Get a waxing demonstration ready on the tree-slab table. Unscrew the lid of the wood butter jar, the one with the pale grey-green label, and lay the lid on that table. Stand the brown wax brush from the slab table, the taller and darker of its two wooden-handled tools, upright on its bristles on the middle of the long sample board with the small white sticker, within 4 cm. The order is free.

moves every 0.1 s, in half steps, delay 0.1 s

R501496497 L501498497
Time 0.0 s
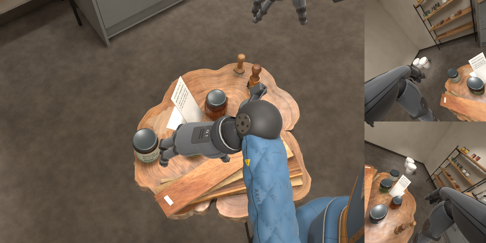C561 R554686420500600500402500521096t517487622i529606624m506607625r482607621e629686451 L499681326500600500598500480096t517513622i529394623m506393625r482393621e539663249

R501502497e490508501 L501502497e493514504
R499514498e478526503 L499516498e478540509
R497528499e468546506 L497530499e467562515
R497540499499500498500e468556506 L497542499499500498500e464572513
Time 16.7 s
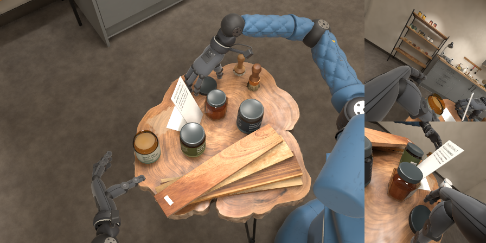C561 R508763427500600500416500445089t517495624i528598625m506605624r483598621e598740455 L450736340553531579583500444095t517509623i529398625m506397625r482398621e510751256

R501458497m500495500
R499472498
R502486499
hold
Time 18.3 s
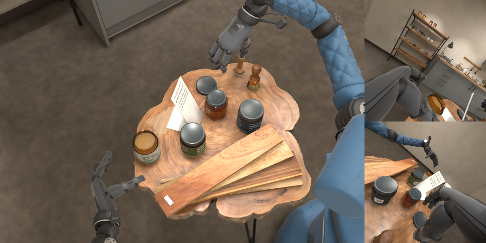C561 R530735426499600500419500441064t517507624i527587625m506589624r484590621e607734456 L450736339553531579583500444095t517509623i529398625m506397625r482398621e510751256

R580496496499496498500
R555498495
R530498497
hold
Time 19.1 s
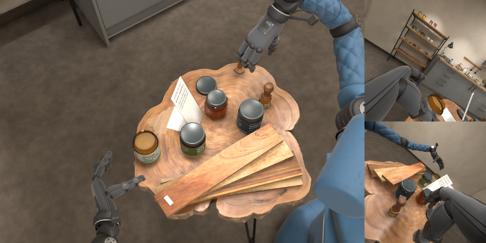C561 R548734425500600500421500439068t517504623i527589625m506589625r484590621e621736457 L450736340553531579583500444095t517509623i529398625m506397625r482398621e510751256

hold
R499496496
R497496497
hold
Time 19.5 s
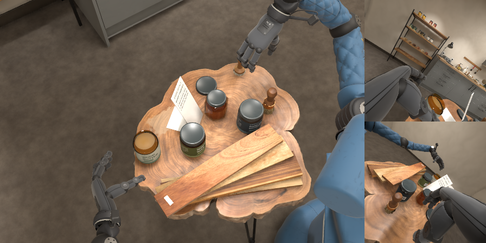C561 R548734425500600500421500439068t517504623i527589625m506589625r484590621e620736457 L450736340553531579583500444095t517509623i529398625m506397625r482398621e510751256

hold
hold
R506498486t500507501i500496500m500495500r500495500
R514500470t500512501i499490500m500489500r501490500
R522502451t500511500i499489500m500489500r501488500
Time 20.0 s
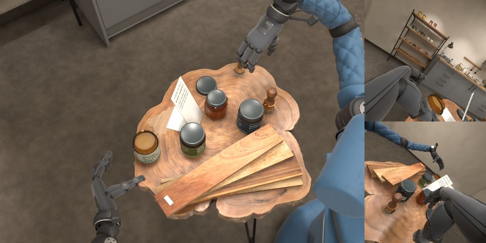C561 R548734424500600500421500439066t517505623i527588625m506588625r484589621e620736457 L450736340553531579583500444095t517509623i529398625m506397625r482398621e510751256

R529504434t500503500i500499500m500499500r500495500
R533504425t501513498i500494499m500497499r500496500
R531504427t500501500i500498500m500498500
R524502444t500507499i499493499m500495499
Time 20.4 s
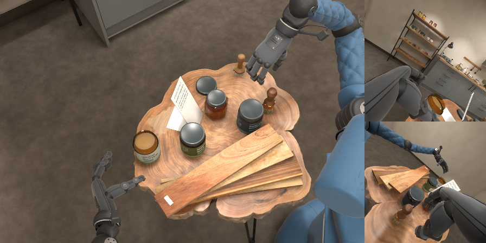C561 R555735409500600500421500439044t517519623i526579625m506580624r485579621e622736456 L450736339553531579583500444095t517509623i529398625m506397625r482398621e510751256

R516500465t499496500i500499500m500499500
R509500482
Ri500502500
hold
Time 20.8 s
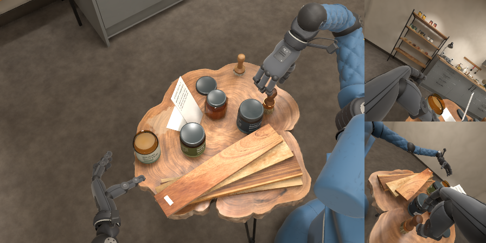C561 R557736403500600500421500439042t517518623i526576624m506577624r485577621e622736456 L450736339553531579583500444095t517509623i529398625m506397625r482398621e510751256

hold
R502510499
R503524501
R504536501
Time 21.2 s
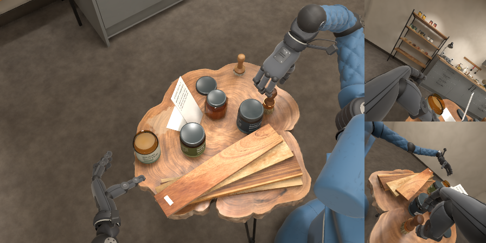C561 R557739403500600500421500439044t517517623i526577624m506577624r485577621e624736456 L450736340553531579583500444095t517509623i529398625m506397625r482398621e510751256

R504540499
R502534499
R502522499
R501510497
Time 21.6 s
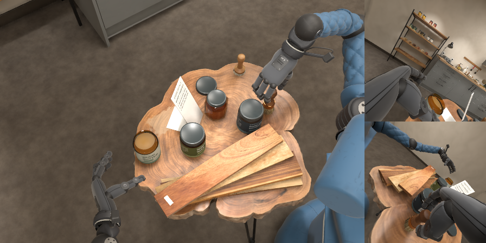C561 R558747403500600500421500439044t517517623i526577624m506577624r485577621e629738456 L450736339553531579583500444095t517509623i529398625m506397625r482398621e510751256

hold
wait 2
Rt500505500i500496500m500496500r500495500
hold
Ri500496500m500496500r500495500
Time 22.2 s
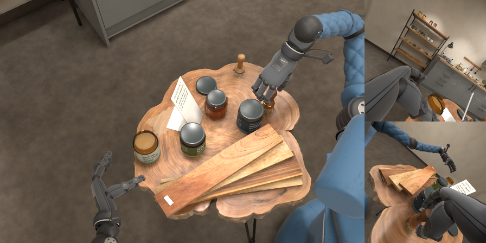C561 R558748403500600500421500439040t517519623i526575624m506576624r485575621e631738456 L450736339553531579583500444095t517509623i529398625m506397625r482398621e510751256

Rt500504500i500496500m500496500r501494500
Ri500496500m500496500r500494500
Rt500503500i500496500m500496500r501494500
Rt500503500i500496500m500496500r501494500
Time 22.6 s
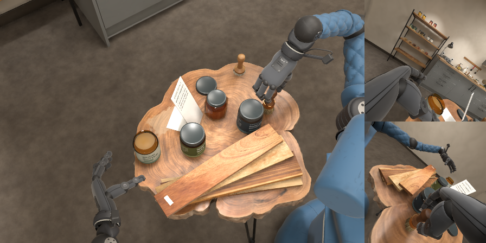C561 R558747403500600500421500439031t517523623i526570624m506571624r486568621e631738455 L450736340553531579583500444095t517509623i529398625m506397625r482398621e510751256

Rt500503500i500496500m500496500r501494500
Rt500503500i500496500m500496500r501494500
Rt500503500i500496500m500496500r501494500
Rt500501500i500496500m500498500r501494500
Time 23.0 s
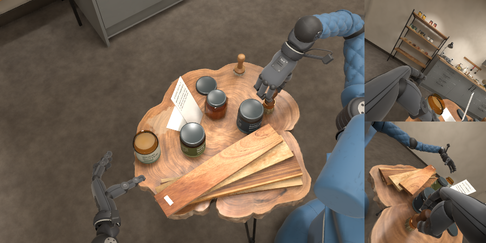C561 R558747403500600500421500439024t517526623i525566624m506567624r486562621e631738456 L450736340553531579583500444095t517509623i529398625m506397625r482398621e510751256

Rt500499500i500499500m500501500r501494500
Rt501506499i500499500m500499500r500503500
Rt501512497i500496499m500497499
hold
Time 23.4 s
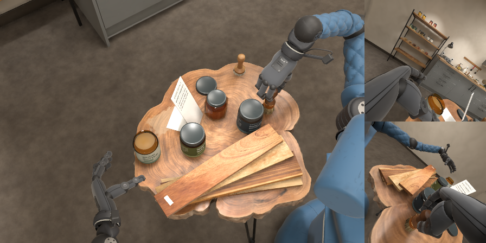C561 R558747403500600500421500439024t517525623i525565625m506566625r487556621e631738456 L450736340553531579583500444095t517509623i529398625m506397625r482398621e510751256

Ri500494498m500495499r500501500
R499496498t501509498
R499496496m500495498
hold
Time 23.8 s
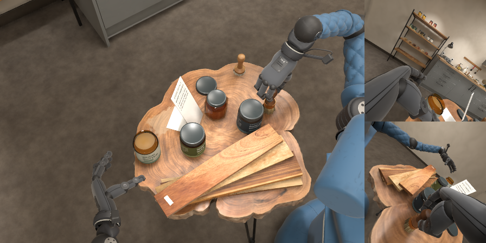C561 R557748403500600500421500439021t517528623i525565624m506566625r486560621e630738456 L450736340553531579583500444095t517509623i529398625m506397625r482398621e510751256

hold
R499496498
hold
R501498497
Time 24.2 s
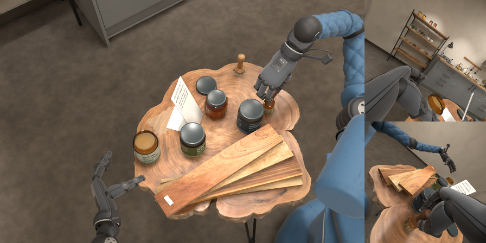C561 R557747403500600500421500439021t517528623i525564624m506566624r486560621e630738456 L450736340553531579583500444095t517509623i529398625m506397625r482398621e510751256

hold
hold
hold
R501486497
R503474495
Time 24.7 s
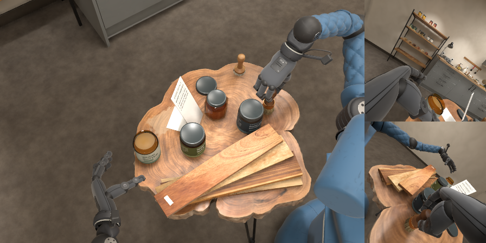C561 R557747403500600500421500439021t517528623i525564624m506566624r486560621e629738456 L450736340553531579583500444095t517509623i529398625m506397625r482398621e510751256

R508456485
R515440474
R522430455e437470501 Le500498506
R523430440
